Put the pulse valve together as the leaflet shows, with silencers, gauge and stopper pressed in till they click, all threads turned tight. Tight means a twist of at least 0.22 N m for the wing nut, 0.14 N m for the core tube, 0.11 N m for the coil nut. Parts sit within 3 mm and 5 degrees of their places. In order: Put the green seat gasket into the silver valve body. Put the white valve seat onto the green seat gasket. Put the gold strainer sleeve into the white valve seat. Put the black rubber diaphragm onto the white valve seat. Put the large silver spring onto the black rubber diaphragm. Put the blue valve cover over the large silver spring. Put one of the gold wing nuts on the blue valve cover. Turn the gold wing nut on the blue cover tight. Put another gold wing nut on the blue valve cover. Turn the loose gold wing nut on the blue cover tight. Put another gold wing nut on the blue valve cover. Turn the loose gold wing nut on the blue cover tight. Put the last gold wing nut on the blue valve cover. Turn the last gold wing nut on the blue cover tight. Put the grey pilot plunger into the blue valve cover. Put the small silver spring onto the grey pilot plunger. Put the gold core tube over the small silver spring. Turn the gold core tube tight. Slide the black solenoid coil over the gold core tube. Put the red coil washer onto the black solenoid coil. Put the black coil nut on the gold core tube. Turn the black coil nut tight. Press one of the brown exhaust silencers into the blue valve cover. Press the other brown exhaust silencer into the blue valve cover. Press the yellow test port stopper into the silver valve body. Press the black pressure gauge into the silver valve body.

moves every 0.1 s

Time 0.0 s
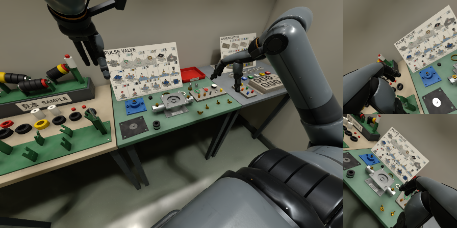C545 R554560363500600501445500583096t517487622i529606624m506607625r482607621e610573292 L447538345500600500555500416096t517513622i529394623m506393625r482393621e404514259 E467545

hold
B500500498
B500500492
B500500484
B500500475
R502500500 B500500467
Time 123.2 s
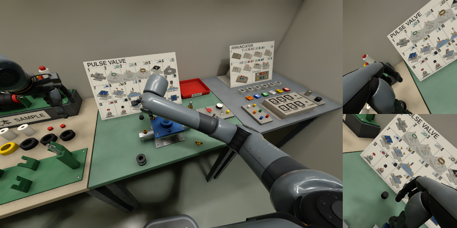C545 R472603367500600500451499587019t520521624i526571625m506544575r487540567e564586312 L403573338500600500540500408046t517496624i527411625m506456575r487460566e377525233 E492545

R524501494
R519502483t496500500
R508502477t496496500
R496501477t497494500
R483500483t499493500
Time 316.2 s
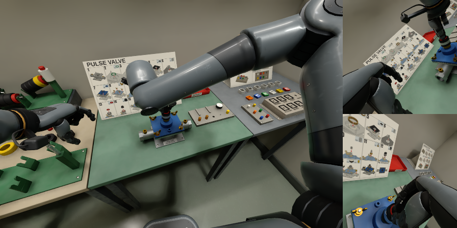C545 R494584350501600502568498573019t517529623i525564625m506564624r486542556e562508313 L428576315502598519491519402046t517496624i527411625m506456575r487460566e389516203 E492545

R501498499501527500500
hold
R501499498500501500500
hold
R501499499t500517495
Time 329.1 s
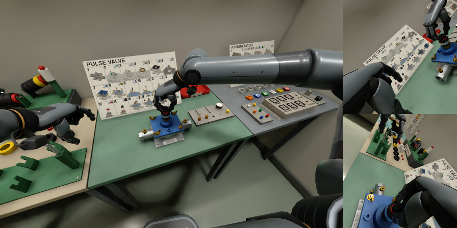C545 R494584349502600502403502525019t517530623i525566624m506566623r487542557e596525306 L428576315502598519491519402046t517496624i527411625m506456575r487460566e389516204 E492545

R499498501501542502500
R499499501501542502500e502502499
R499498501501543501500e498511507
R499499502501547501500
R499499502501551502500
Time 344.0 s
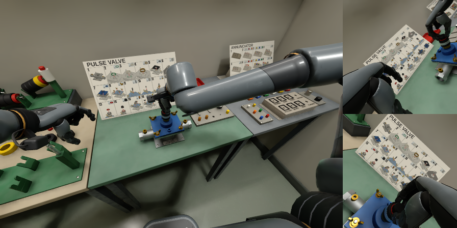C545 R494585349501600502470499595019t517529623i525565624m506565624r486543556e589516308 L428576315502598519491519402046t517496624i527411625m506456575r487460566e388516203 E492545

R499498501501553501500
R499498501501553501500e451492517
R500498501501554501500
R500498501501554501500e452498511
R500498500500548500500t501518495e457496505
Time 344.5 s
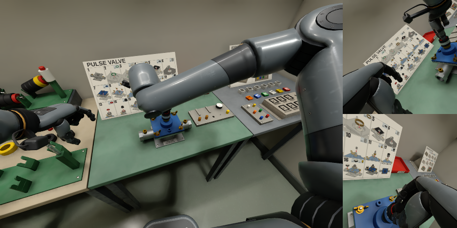C545 R494585350500600503563497578019t517529623i525565624m506565624r486543556e565513316 L428577315502598519491519402046t517496624i527411625m506456575r487460566e389516203 E492545

R501498500500529500500
R501498500500511500500
hold
hold
R501499499499499500500t501513497i500495499m500494498
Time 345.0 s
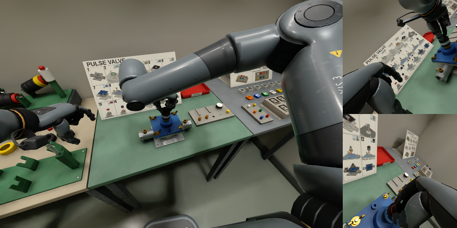C545 R494585350501600503581497559019t516529623i525565624m506565624r486543556e558512316 L428576315502598519491519402046t517496624i527411625m506456575r487460566e389516203 E492545

R501499499499497500500t500504499i500499499m500498499
R501498500500495500500t500499500i500501500m500501500
R501499500500491500500t500499500i500501500m500501500
R500499500500474499500t500498500i500502500m500502500e518495495
R500500499499456499500t500498500i500503500m500503500
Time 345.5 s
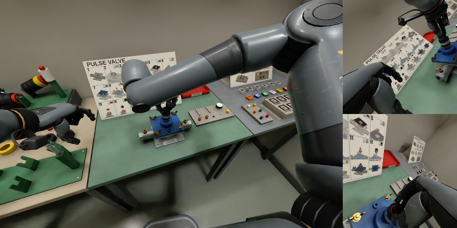C545 R494585350501600503567497574024t516527623i525567624m506567624r486543556e562511315 L428576315502598519491519402046t517496624i527411625m506456575r487460566e389516203 E492545

R501500499499448499500t500493500i501507500m500507500r500499502
R502500499499446499500i500505501r500499505e549504486
R501501499499446499500i500504501r500499505
R500501499499446499500r500499505
R500501499499446499500i500501500r500499505e540509481
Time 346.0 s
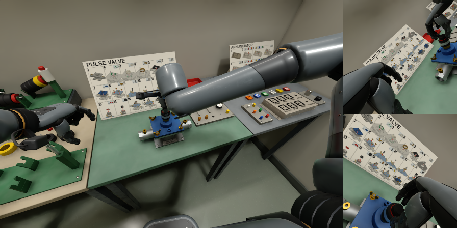C545 R494585349502600502476498597037t516520623i526573625m506574624r487541562e586514308 L428576315502598519491519402046t517496624i527411625m506456575r487460566e388516203 E492545

R501500500499447499500r500499505
R501500500499453500500e518498486
R500500500499460501500
R500500501499463500500
R500500501500464499500e500508504
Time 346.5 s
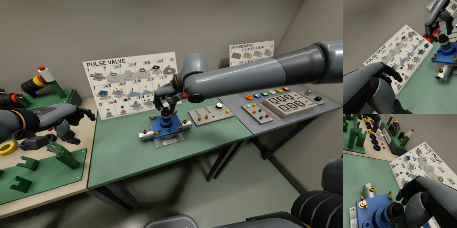C545 R494585349502600502412501547038t516520623i526574625m506574624r487540567e595515303 L428576315502598519491519402046t517496624i527411625m506456575r487460566e388516204 E492545

R500500500500463499500e501523511
R500501499499461499500e499538518
R501501500498454499500e490541523
R501501500499449499500
R500500499499447499500
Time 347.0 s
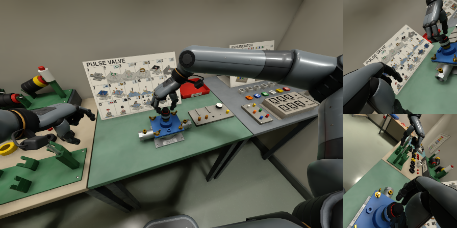C545 R494585349501600503405502470038t516520623i526574625m506574624r487540567e590531312 L428576315502598519491519402046t517496624i527411625m506456575r487460566e388516203 E492545

R499500499499452498500
R499500499499472499500
R500500499500491499500
hold
hold
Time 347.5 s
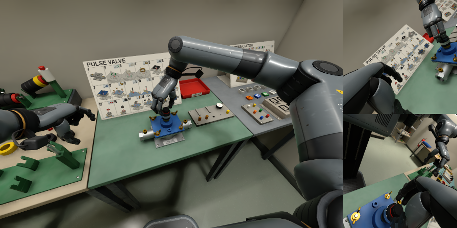C545 R494584349501600503427502432038t516520623i526574625m506574624r487540567e581536318 L428576315502598519491519402046t517496624i527411625m506456575r487460566e389516203 E492545

hold
R499501502t501501500i500499500m500499500
R499501503t501507500i499493500m500494500
Rt500512500i499488500m500488500
Rt500503500i500497500m500497500
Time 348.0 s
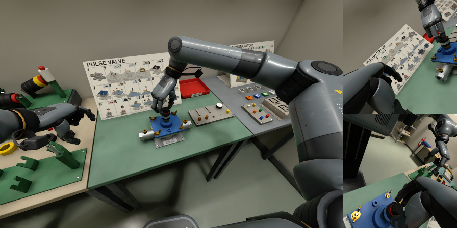C545 R494585350501600503427503432026t517525623i525568625m506568625r487540567e581536318 L428576315502598519491519402046t517496624i527411625m506456575r487460566e389516203 E492545

Rt501509498i500495499m500496499r500500499
R500500500t502520494i499491497m500493497r500500497
R500500500500501500500t504531488i499485495m500487494
R500500500500502500500t504530488i499484495m500488495r500500497
R499499500500503500500t503526490i499486495m500490496r500500497
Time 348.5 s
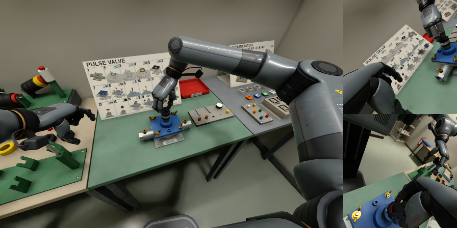C545 R494585350501600503426503433018t517530623i525566624m506564623r487540564e581536318 L428576315502598519491519402046t517496624i527411625m506456575r487460566e388516203 E492545

R499499499500504500500t503524491i499487496m500491496r500500497e504495497
R499499499500506500500t503523492m500492497r500500497
R499499500500510500500t503522492i499488496r500500497
R500499500501526500500t503523491
R501499500501543501500t504527489i499486495m500490495r500501498e532484479
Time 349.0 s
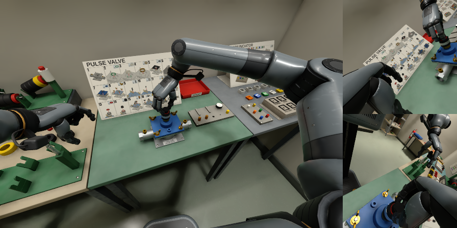C545 R494585350502600502413503451018t516530623i525566624m506564623r487540559e586534315 L428576315502598519491519402046t517496624i527411625m506456575r487460566e389516203 E492545

R501499500501549502500t504530488i499484495m500488495r500501498
R501499501501548502500t504531486i499483494m500487494e522474477
R500498501501538501500t504530487i499482494r500501499
R499498501501525501500
R499498501500517501500
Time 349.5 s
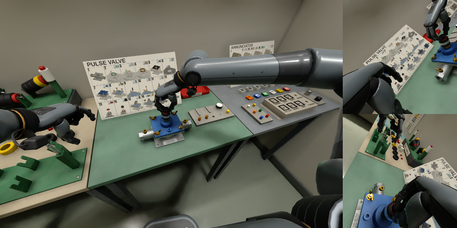C545 R495585350502600502402501522018t516530623i525566624m506564623r487542557e597523306 L428576315502598519491519402046t517496624i527411625m506456575r487460566e389516204 E492545

R500498501500515501500
R500498501501515501500
R500498501501515500500
R500498502500512500500
R500498502500508500500
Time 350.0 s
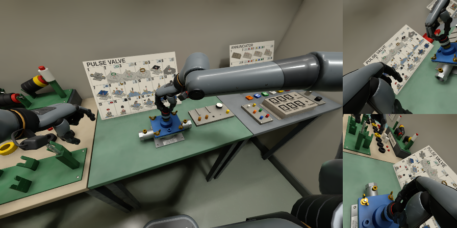C545 R495585349501600502411500546018t515530623i525566624m506564623r487542557e598522304 L428576315502598519491519402046t517496624i527411625m506456575r487460566e389516204 E492545

R500498502501506500500e499496499
R500498502501506500500
R500498502500505500500
R500498502500505500500t507530487i499484494r500501499
R500498502500505500500
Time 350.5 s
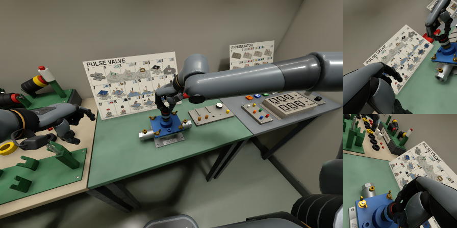C545 R494585349501600502416500555018t515530623i525566624m506564623r486542557e598521304 L428576315502598519491519402046t517496624i527411625m506456575r487460566e389516203 E492545

R501498502500505500500
R500498502500505500500
R500498502501506500500
R501498502501505500500
R501498502500505500500
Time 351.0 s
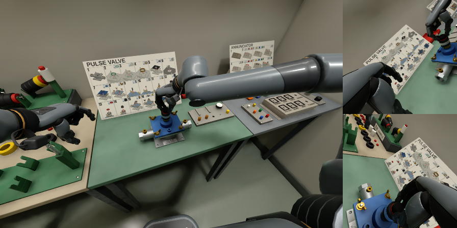C545 R494585349501600503421499562018t515530623i525566624m506564623r486543556e598521304 L428576315502598519491519402046t517496624i527411625m506456575r487460566e389516203 E492545

R500498502500506500500
R500498502500506500500
R501498502500505500500t507531486i499483494
R501498502500505500500
R501498502501505499500
